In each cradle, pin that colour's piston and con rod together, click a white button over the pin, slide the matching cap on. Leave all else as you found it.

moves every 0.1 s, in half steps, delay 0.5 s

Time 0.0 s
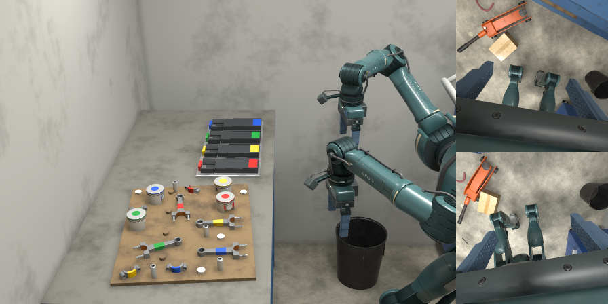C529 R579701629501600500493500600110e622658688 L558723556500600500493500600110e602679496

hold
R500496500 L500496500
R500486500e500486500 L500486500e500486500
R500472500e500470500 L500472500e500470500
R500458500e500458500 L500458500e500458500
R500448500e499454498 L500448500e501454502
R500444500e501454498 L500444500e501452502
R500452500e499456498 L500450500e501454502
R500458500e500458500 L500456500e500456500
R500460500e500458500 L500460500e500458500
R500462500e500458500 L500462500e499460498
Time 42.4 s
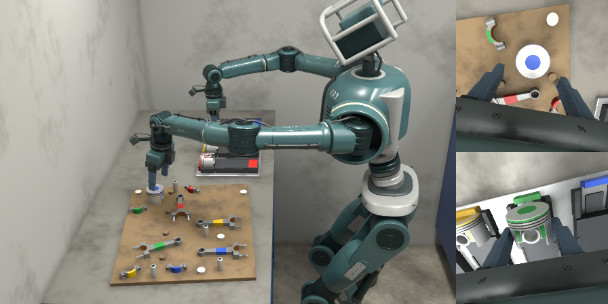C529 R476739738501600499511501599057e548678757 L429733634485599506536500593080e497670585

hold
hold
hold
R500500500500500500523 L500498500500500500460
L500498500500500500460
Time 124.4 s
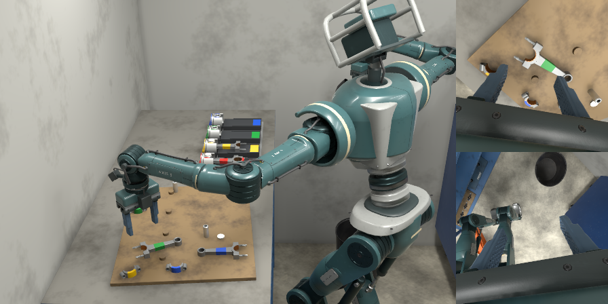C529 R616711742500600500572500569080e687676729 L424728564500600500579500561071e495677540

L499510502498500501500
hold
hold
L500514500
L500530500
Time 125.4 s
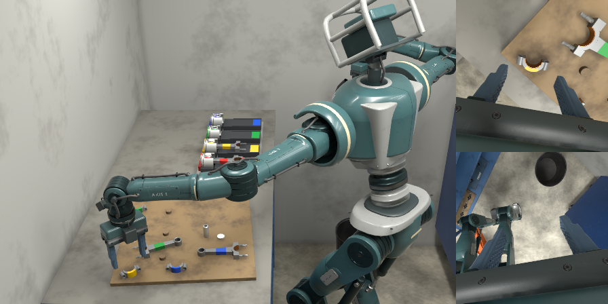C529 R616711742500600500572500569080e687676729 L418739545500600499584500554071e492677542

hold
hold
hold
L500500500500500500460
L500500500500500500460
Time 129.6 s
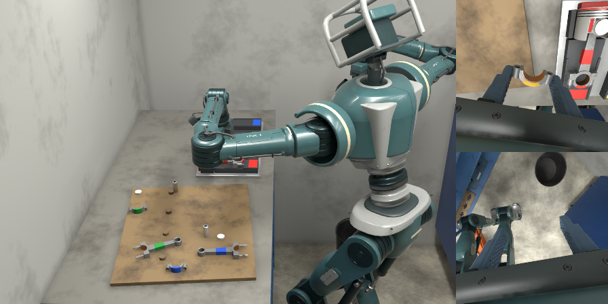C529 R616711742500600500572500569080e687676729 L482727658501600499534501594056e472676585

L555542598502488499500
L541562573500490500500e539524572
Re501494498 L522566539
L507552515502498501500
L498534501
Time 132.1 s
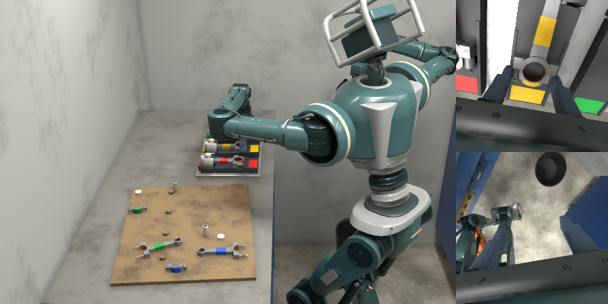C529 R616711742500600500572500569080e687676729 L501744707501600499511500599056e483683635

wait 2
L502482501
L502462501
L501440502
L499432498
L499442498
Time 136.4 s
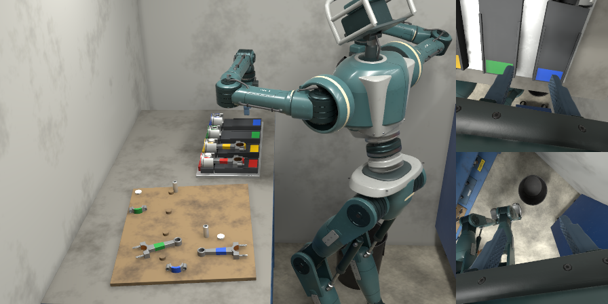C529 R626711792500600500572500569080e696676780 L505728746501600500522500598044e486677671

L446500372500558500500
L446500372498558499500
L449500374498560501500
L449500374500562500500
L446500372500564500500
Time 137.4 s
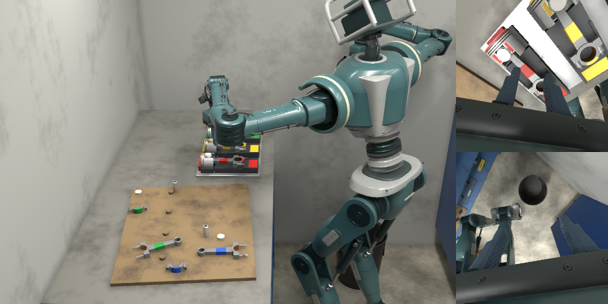C529 R626711792500600500572500569080e697676780 L480728684501600500590499543035e490677610

L447500374500564500500e549504456
L447500374501562502500e542504466
L449500374499560502500e534500475
L449502374499558502500e526500482
L447500374498558501500e514500491
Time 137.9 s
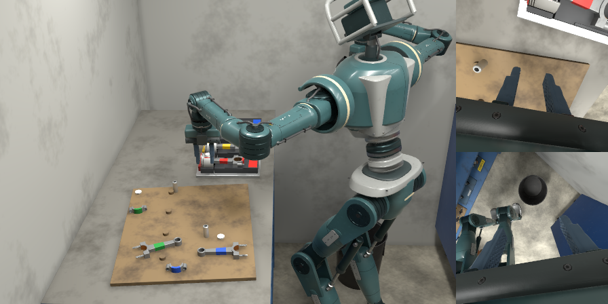C529 R626711792500600500572500569080e697676780 L466728651501600500599499487035e506676588

L447500374500556500500e502500499
L447500374500552500500
L447504376499548502500
L448508380499544502500
L452522391499536502500
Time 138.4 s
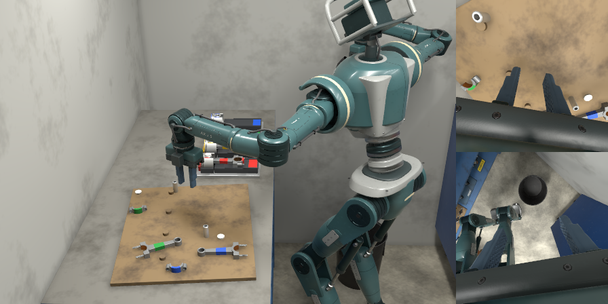C529 R626711792500600500572500569080e696676780 L453728618501600500579500438035e517676580

L459536408499528502500
L472544444498518501500
L487542477498508501500
L493526498
L498510501
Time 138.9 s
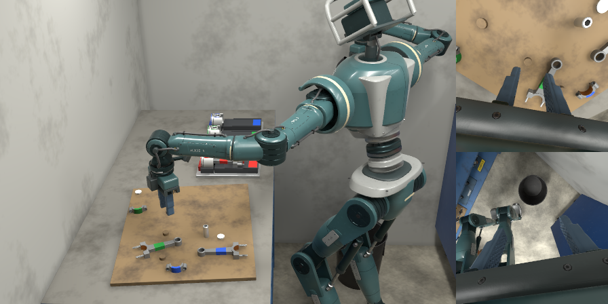C529 R626711792500600500572500569080e696676780 L440729585501600500545500410035e514676582

hold
hold
L499514502
L501530502
L501540502
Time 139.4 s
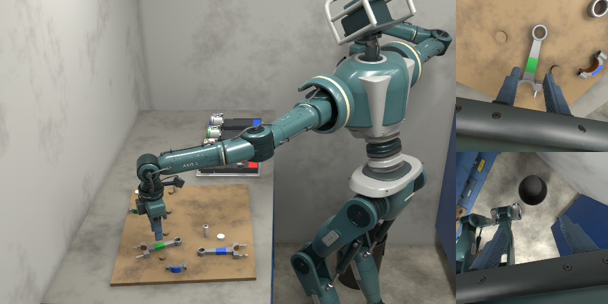C529 R626711792500600500572500569080e696676780 L434738572501600500532499405035e507677588

L500542500
L500540500
L500532500
L500518500
hold
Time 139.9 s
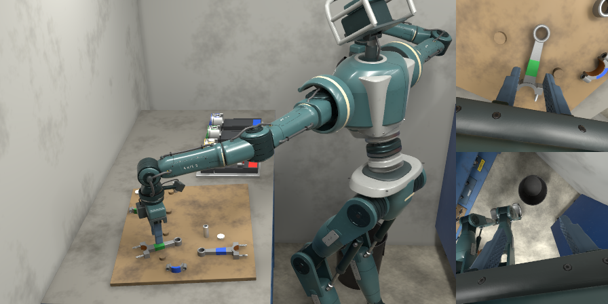C529 R626711792500600500572500569080e696676780 L434742572501600499532499405035e506677588

hold
hold
L500500500500500500465
hold
hold
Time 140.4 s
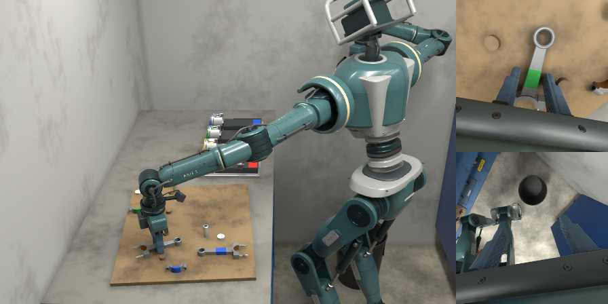C529 R626711792500600500572500569080e696676780 L434750572500600499532499405035e505678590

hold
hold
hold
hold
hold
L500478500
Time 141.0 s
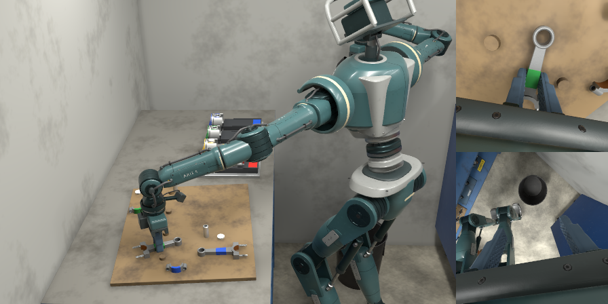C529 R626711792500600500572500569080e696676780 L434750572500600499532499405019e505678590

L501454504500498500500
L507424515502492499500
L514408531502486499500
L525414561500474500500e541494464
L536436591500462500500e544500466
L545462614500454500500e537502472
L550484621499450498500
L550496627501446498500
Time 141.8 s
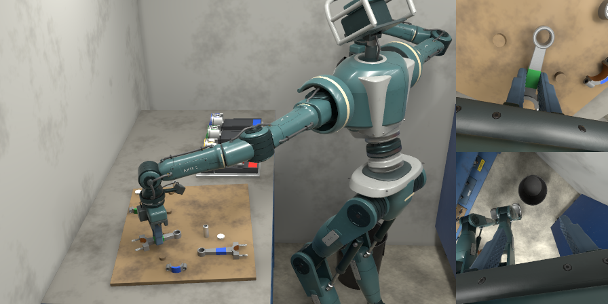C529 R626711792500600500572500569080e696676780 L435739574501600500535500406019e509676586

L550502627502444499500
L550502627502440499500
L551502626502438499500
L551502626503436497500
L551502626501434498500
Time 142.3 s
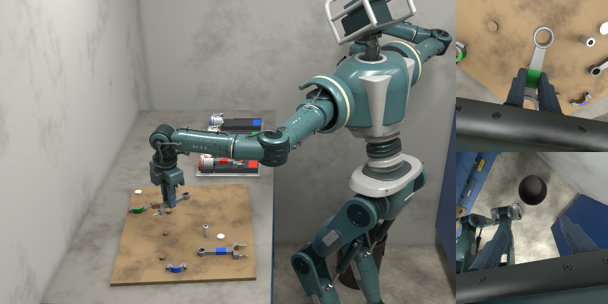C529 R626711792500600500572500569080e696676780 L445727599500600499567499426019e517676580

L550502627501432498500
L550502629501432498500
L552500628501430498500
L551500626502430499500
L551500625502430499500
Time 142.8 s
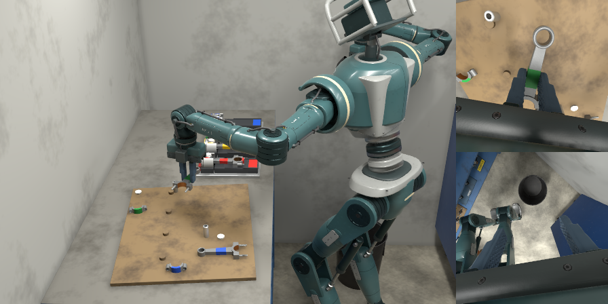C529 R626711792500600500572500569080e696676780 L458727631500600500596500472019e513675583

L549498625502432499500
Re498500501 L551498625499434498500e439500594
L551500625499434498500e444496603
L548498623502436499500e452496609
L550500623502438499500e460500615
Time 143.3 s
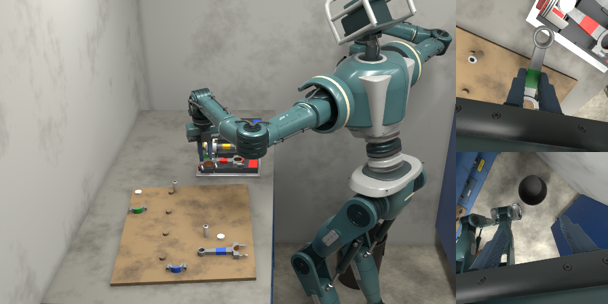C529 R626711792500600500572500569080e696676780 L471727664500600500595500532019e498677597

L550498623502442499500e470500620
L550500623500446500500e478500626
L550504623502448499500e491502626
L547512619502452499500e500502623
L540532603502462499500
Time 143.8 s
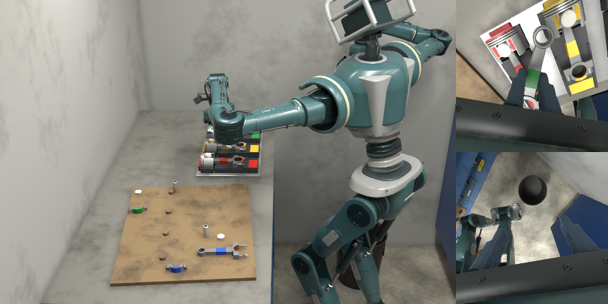C529 R626711792500600500572500569080e696676780 L482727693500600500566500575019e487677618

L530550579500472500500
L517554543500484500500
L507546515
L500528500502498499500
hold
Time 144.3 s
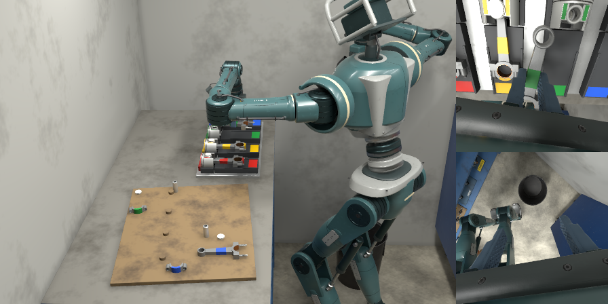C529 R626711792500600500572500569080e696676780 L495729725500600501524499597019e482677651

L498498499
hold
hold
hold
L500512500
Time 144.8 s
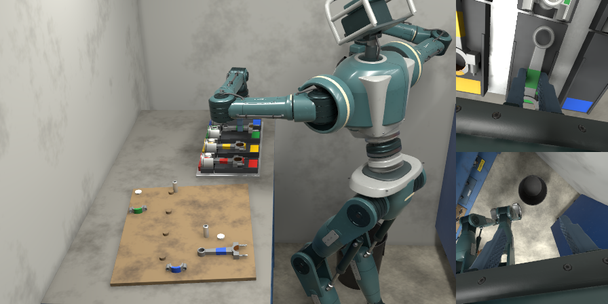C529 R626711792500600500572500569080e696676780 L499740735500600501510499599019e484683662

L498524501498502501500
L492526500
L482516501
L475506501
L471500502
L471498502
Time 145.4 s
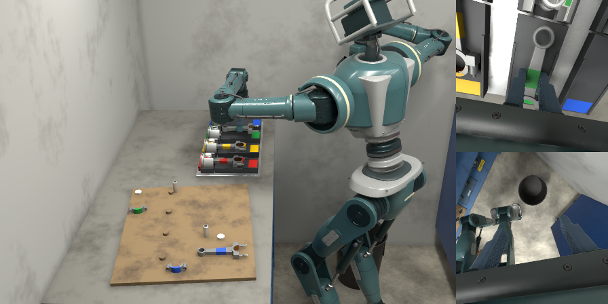C529 R626711792500600500572500569080e696676780 L499741735500600501510499599019e484683662

L471498502
L474498504
L478498503
L486498502
hold
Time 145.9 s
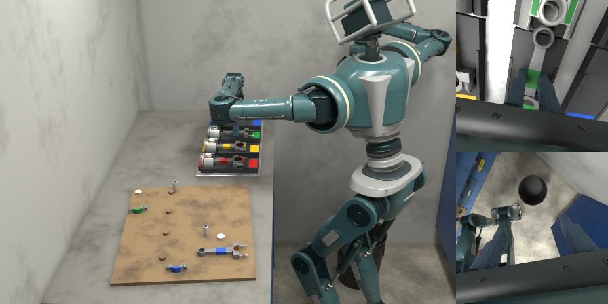C529 R626711792500600500572500569080e696676780 L494745736500600500511500599019e484685662

hold
hold
L496500501501500502516
hold
hold
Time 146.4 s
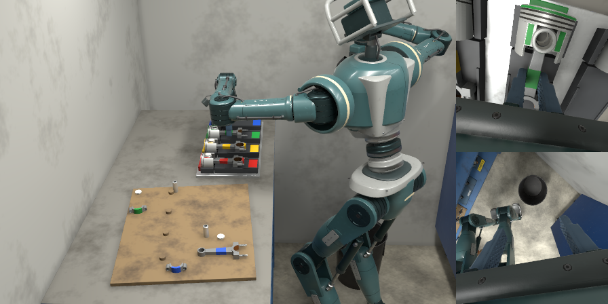C529 R626711792500600500572500569080e696676780 L489745736500600500511500599019e484685662

hold
hold
hold
L501480498
L500456494
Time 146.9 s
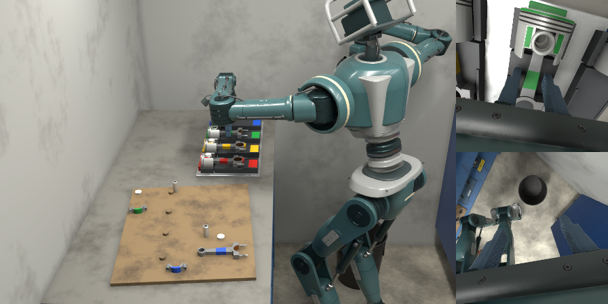C529 R626711792500600500572500569080e696676780 L488745737500600500511500599035e484685662

L496434474500496500500e492464475
L492428448500492500500
L488440414500484500500
L484464388500478500500
L482484374500472500500
L483496369499470498500
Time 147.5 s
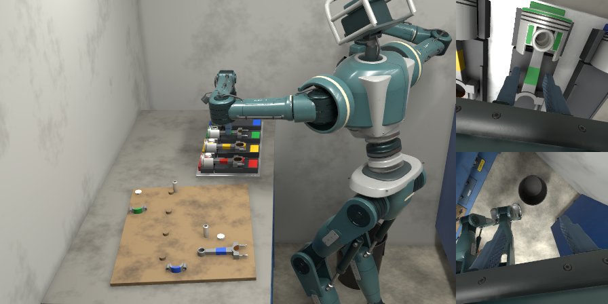C529 R626711792500600500572500569080e696676780 L488741736500600500511500599035e484683661

L483500369499468498500
L483502369498466499500
L481502370498464499500
L481500370500462500500
L483500369500462500500
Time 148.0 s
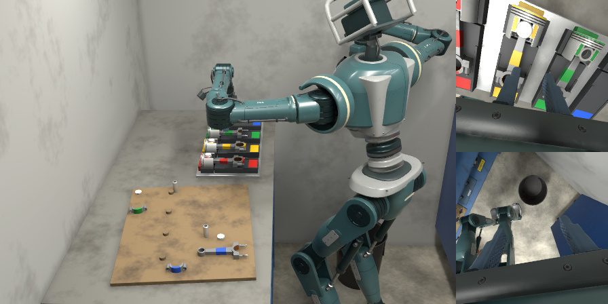C529 R626711792500600500572500569080e696676780 L485728710499600501493499600035e483678632

L483500371498462499500
L481500370498462499500
L481500370500462500500e587498415
L483500369500462500500e590502424
L483500371500460500500e588504439
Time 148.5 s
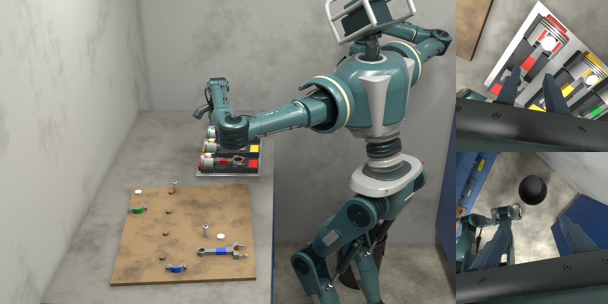C529 R626711792500600500572500569080e696676780 L481728680500600501465499594035e493677605

L483500371498462499500e583500449
L483502371498464499500e576502460
L483500371498466501500
L483500369498468501500
L483500369498470501500
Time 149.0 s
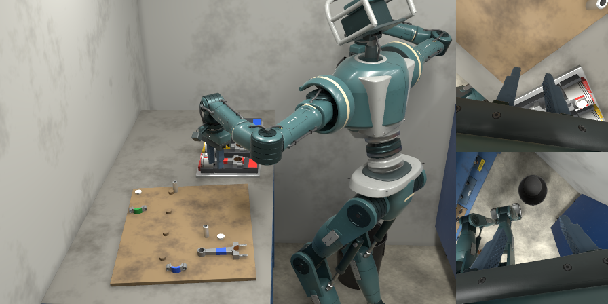C529 R626711792500600500572500569080e696676780 L476728642500600501433499574035e520676578

L482504374500474500500
L483510384500478500500e529504491
L486518402498484501500e517508495
L490526434498492501500
L496530466
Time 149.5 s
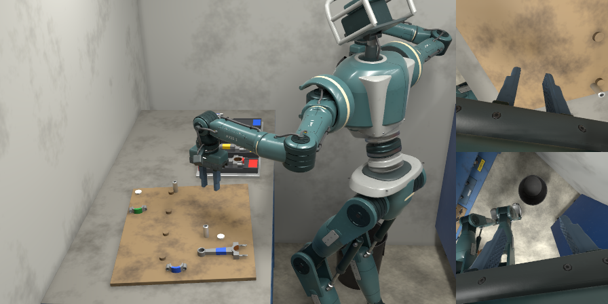C529 R626711792500600500572500569080e696676780 L472728612500600500414500552035e535676571

L498520488
hold
L498500501
hold
L501504502
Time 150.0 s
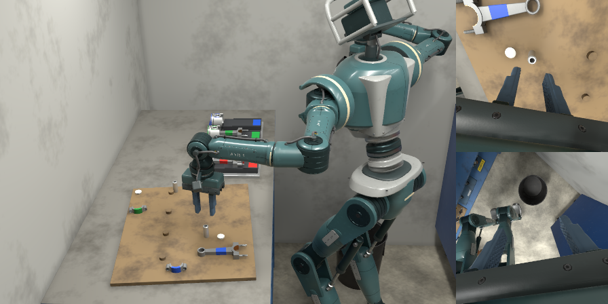C529 R626711792500600500572500569080e697676780 L468732584500600500407500536035e541677569

L501518502
L501534502
L501542502
L501538502
L500522500
L500508500
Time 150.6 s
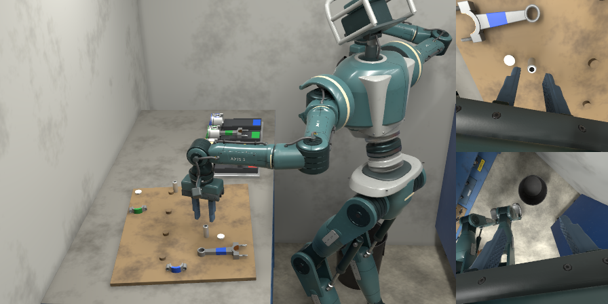C529 R626711792500600500572500569080e697676780 L468735584500600500407500536035e541677569

hold
hold
L500500500500500500465
hold
hold
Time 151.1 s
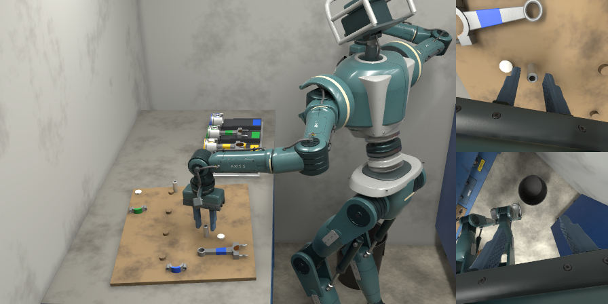C529 R626711792500600500572500569080e697676780 L468743584500600500407500536035e541678570

hold
hold
hold
hold
hold
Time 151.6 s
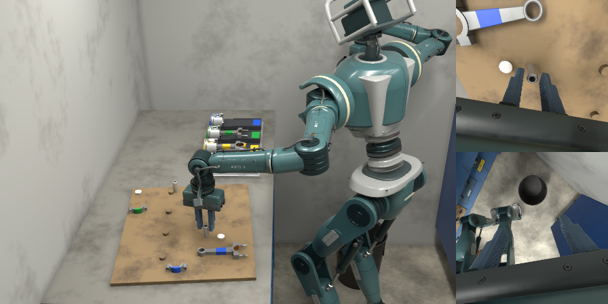C529 R626711792500600500572500569080e697676780 L468743584500600500407500537020e541678570

L500478500
L501452502
L503424516500502500500e501494498
L502410535500508500500
L503420570500516500500
L505440603499522498500
L505468624499528498500
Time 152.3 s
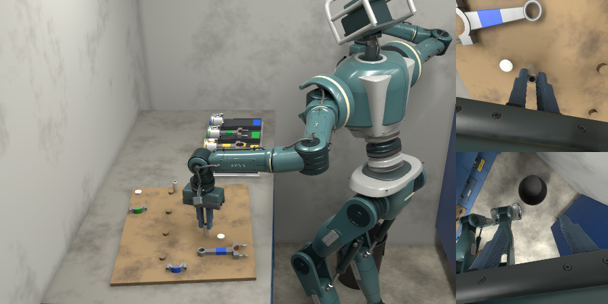C529 R626711792500600500572500569080e696676780 L468738584500600500407500537015e541677569

L505488632502530499500e443504520
L506498634502532499500e438508523
L505498632502534499500e428504532
L505500632500536500500e421500541
L506500634500536500500e417502549
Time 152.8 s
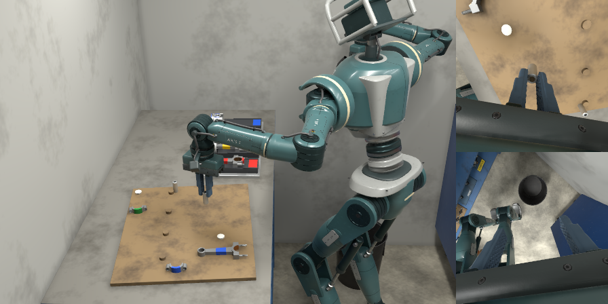C529 R626711792500600500572500569080e696676780 L469721601500600499412501548015e538675570

L506500634502538499500
L505500632502538499500
L505500632502538499500
L506500634500538500500
L506500634500538500500
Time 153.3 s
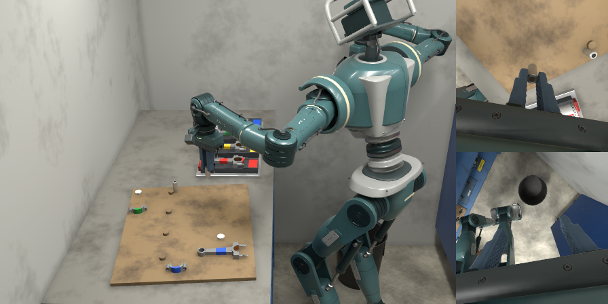C529 R626711792500600500572500569080e696676780 L471721639500600499433501574015e516676581

L508500634501538502500
L507500632502536501500
L507500632502536499500e452498617
L505498632502534499500e462496622
L506498634501532502500e472496628
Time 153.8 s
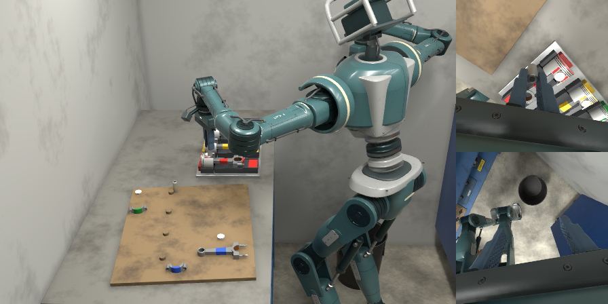C529 R626711792500600500572500569080e696676780 L472721670501600499459501591015e498676598

L506500634501530502500e483500629
L507502632501528502500e495498627
L506508622502522499500e505500618
L505514605502516499500e512500601
L501522571
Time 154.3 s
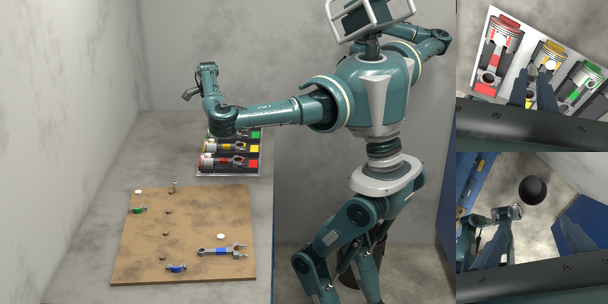C529 R626711792500600500572500569080e696676780 L473721708500600499493501600015e483677635

L499526538
L498520513501500502500
hold
hold
hold
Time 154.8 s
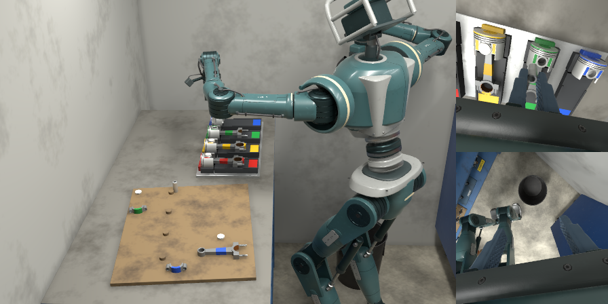C529 R626711792500600500572500569080e696676780 L475723735501600499510501599015e483677660

hold
hold
hold
L499500498
hold
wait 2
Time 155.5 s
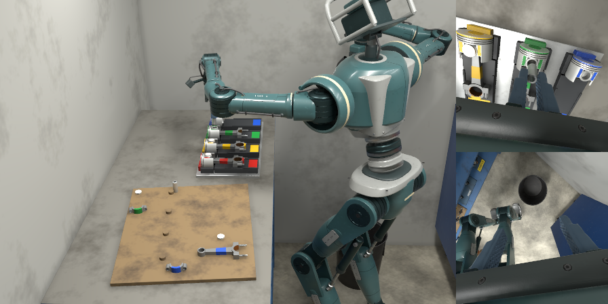C529 R626711792500600500572500569080e697676780 L475726738500600499511501599015e484678664

L500510500
L500520500
L500526500
L500526500
L500526500
L500526500
L500524500
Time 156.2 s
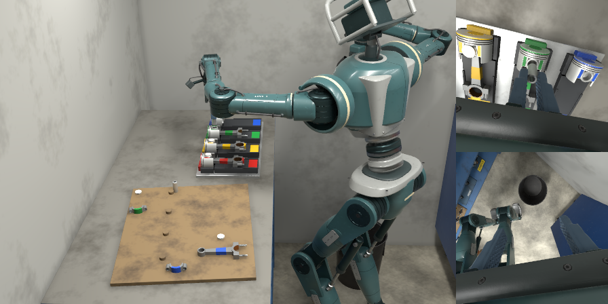C529 R626711792500600500572500569080e697676780 L475728738500600499511501599015e484679664

L500522500
L499514498
L500506500
hold
hold
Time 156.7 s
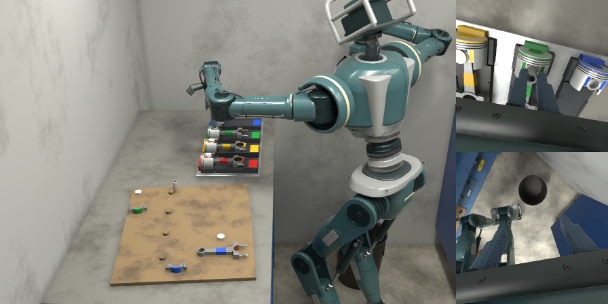C529 R626711792500600500572500569080e697676780 L475734738500600499511501599015e484682664

L500500500500500500518
hold
hold
hold
hold
hold
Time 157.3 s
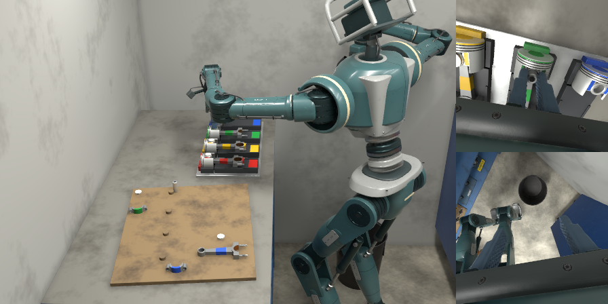C529 R626711792500600500572500569080e697676780 L475737738500600499511501599015e485683664

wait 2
L500478492500500500503
L499460477
L501456441502494499500
L502468403499486498500e485482404
L501482374499478498500
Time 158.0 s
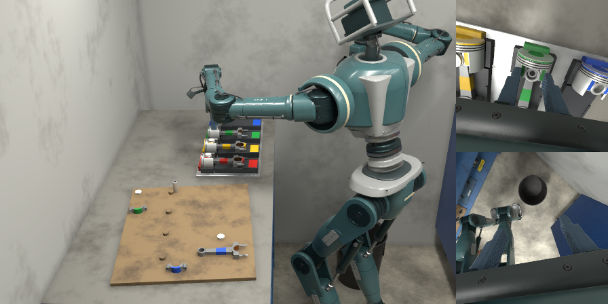C529 R626711792500600500572500569080e697676780 L475737738500600499511501599033e485683664

L504492365500472500500
L505500358500468500500
L505500358499466498500
L503502359499464498500
L502502357498462499500
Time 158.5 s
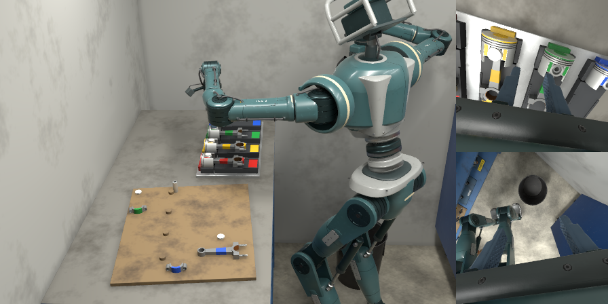C529 R626711792500600500572500569080e696676780 L475728720500600500502500600036e482679646

L502500357498460499500
L505500358498460499500
L505502358500458500500
L503500361500458500500
L503500361499460498500e603488412
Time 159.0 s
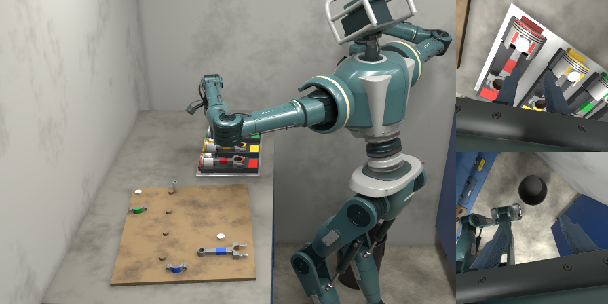C529 R626711792500600500572500569080e696676780 L476728687500600501475499597036e487679617

L503500359498460499500e607492425
L503502359498460501500e608492437
L503500359498462501500e602494452
L503500361500464500500
L503500361500464500500
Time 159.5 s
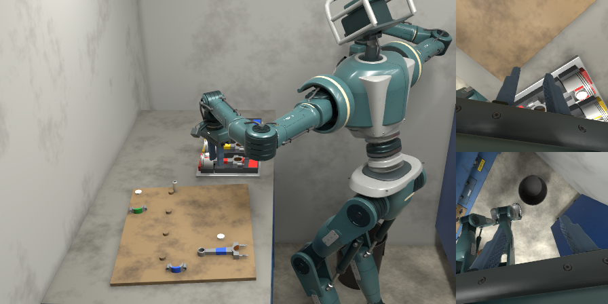C529 R626711792500600500572500569080e696676780 L477728651500600500442500581036e509675586

L505502358500466500500
L506508362498470499500e563502487
L504522375498476499500e544508493
L501536395498482501500
L501544435498490501500
